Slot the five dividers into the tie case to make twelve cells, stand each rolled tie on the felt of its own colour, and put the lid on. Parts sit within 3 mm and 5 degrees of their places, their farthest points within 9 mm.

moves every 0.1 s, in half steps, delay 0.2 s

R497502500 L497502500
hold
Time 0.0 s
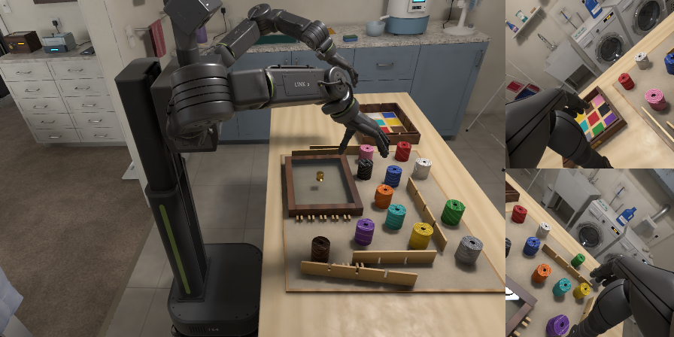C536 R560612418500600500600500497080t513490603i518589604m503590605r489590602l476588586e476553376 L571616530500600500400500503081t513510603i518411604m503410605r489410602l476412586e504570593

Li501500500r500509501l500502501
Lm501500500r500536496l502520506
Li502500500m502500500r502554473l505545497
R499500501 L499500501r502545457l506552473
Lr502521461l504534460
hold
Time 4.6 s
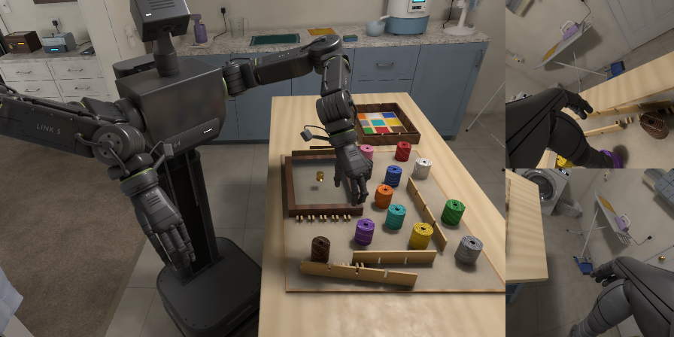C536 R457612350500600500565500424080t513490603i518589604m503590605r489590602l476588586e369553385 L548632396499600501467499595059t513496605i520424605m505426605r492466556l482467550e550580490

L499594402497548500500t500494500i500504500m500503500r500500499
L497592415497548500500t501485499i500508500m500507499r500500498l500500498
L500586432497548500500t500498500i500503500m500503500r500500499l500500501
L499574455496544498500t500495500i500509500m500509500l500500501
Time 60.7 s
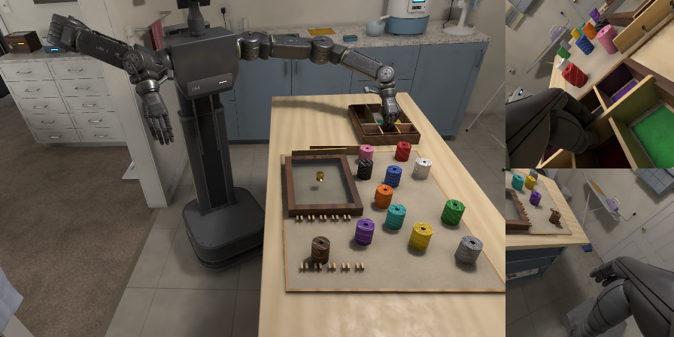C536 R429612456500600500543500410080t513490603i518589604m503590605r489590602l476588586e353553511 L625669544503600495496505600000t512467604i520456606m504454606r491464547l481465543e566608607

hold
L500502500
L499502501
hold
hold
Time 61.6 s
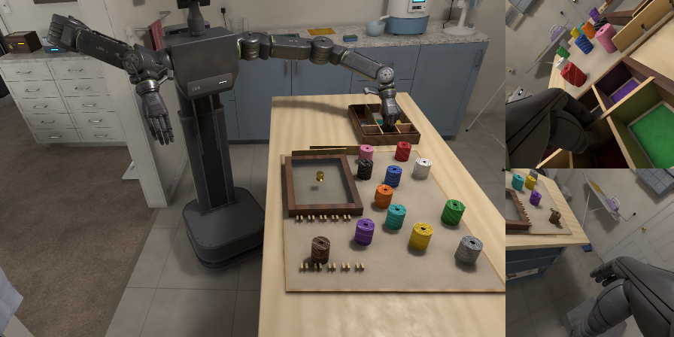C536 R429612456500600500543500410080t513490603i518589604m503590605r489590602l476588586e353553511 L625670544503600495496505600000t512467604i520456606m506455605r491464547l481465543e566608608

L499484501
L499474501
L497466503499500499500
L497464503
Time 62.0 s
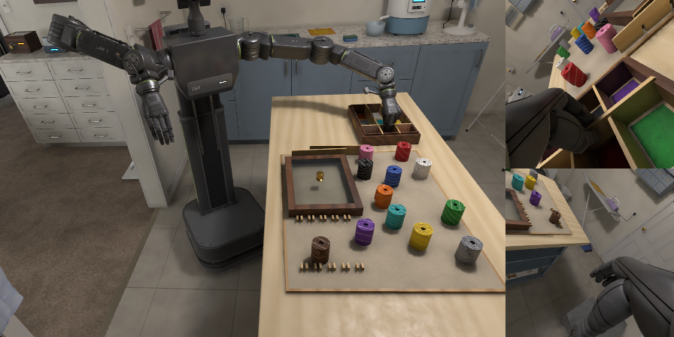C536 R430612456500600500543500410080t513490603i518589604m503590605r489590602l476588586e353553511 L625668544503600495496505600000t512467604i519456606m508455605r491464547l481465543e566607608

L500462503
L499462501
L500462503
L499462501
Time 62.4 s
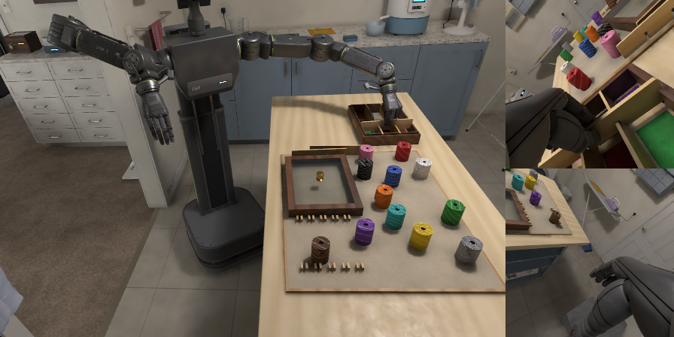C536 R429612456500600500543500410080t513490603i518589604m503590605r489590602l476588586e353553511 L625664544503600494496506600000t512467604i519456606m508455605r491464547l481465543e566605610

L499464501
L499464501
L499466501i496518491
L497474500
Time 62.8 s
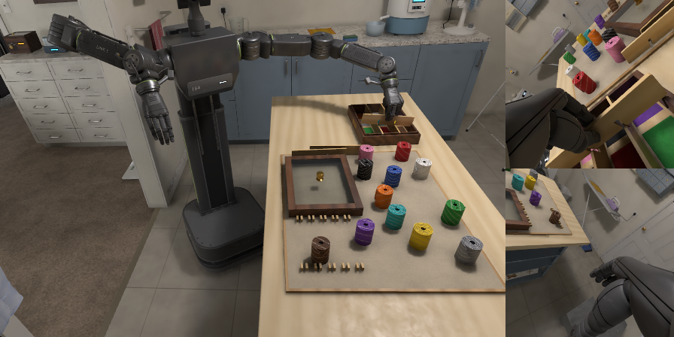C536 R430612456500600500543500410080t513490603i518589604m503590605r489590602l476588586e353553511 L626658544503600494496506600000t512467604i519456606m508455606r491464547l481465543e566603612

hold
Lt507471484m496514491
hold
hold
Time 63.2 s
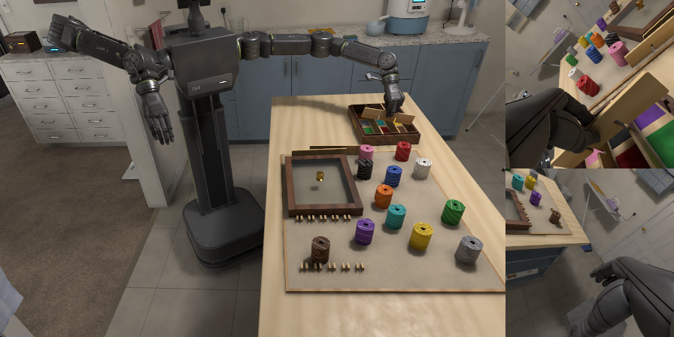C536 R429612456500600500543500410080t513490603i518589604m503590605r489590602l476588586e353553511 L626655544503600494496506600000t511467604i519456606m508454606r491464547l481465543e566602612

hold
L497506503496496496500t507474487i496516493m498513493r500499499
L496514504490492493500t507479490i497513494m499511494
L494518503486490488500t506482492i497512495m498509495
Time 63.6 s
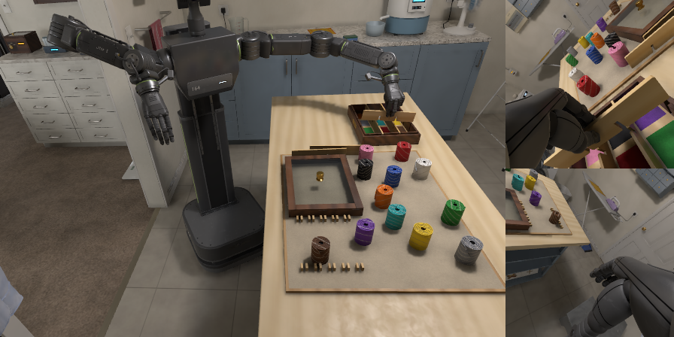C536 R429612456500600500543500410080t513490603i518589604m503590605r489590602l476588586e353553511 L626654544504600494496506600000t511467604i520456606m507454605r491464547l481465543e566602612

L493520504486490488500t506484494i497510496m496509496
L494514503489492491500t505485494i498509496m497508496
Lt505487495m499507496
Lt504487495i498509496m500506497
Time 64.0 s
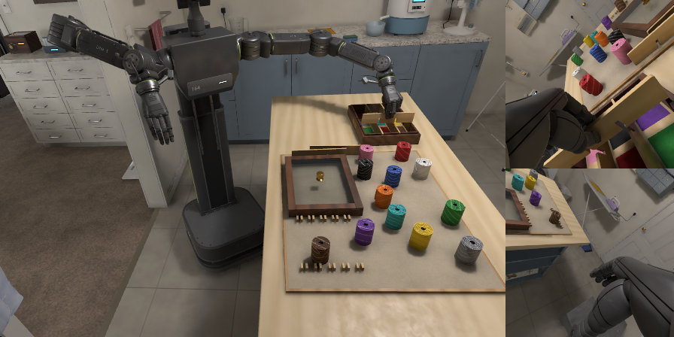C536 R429612456500600500543500410080t513490603i518589604m503590605r489590602l476588586e353553511 L625657544509599489492512599000t513468604i520456606m505454605r491463547l481465542e565602617

Lt504488496
Lt503488496i498508497m499505498
hold
L500500503501502499500t503488496m499504498
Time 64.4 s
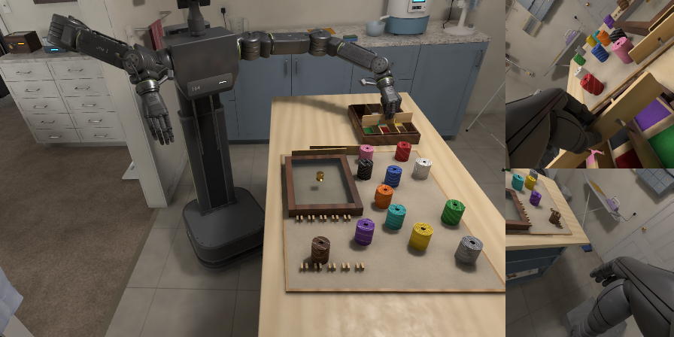C536 R429612456500600500543500410080t513490603i518589604m503590605r489590602l476588586e353553511 L625658544511599487490514599000t513469604i520456606m506455605r491463547l481465542e565602619

L501498501507510499500t503489496
L501498499513520499500
L501498499513520499500
hold
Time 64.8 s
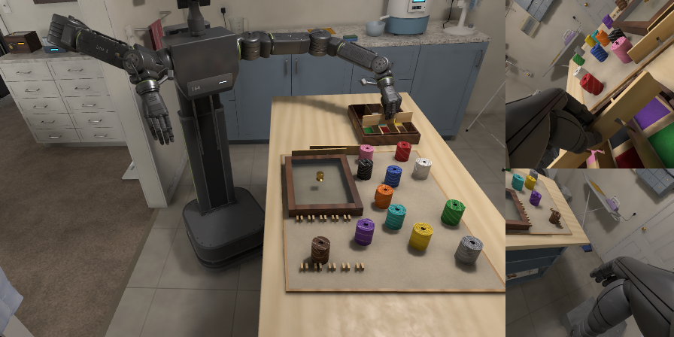C536 R429612456500600500543500410080t513490603i518589604m503590605r489590602l476588586e353553511 L625657544511599489494512599001t513468604i520456606m505455605r491463547l481465542e565602617

Lt502489497
hold
hold
hold
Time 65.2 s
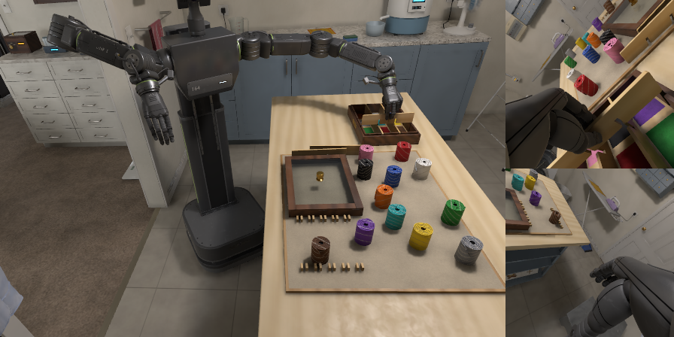C536 R429612456500600500543500410080t513490603i518589604m503590605r489590602l476588586e353553511 L626657544510599492500508600001t513469605i520456606m505455605r491463547l481465542e566603615

hold
L499502499503502500500
L497504497506504500500
L497506497
hold
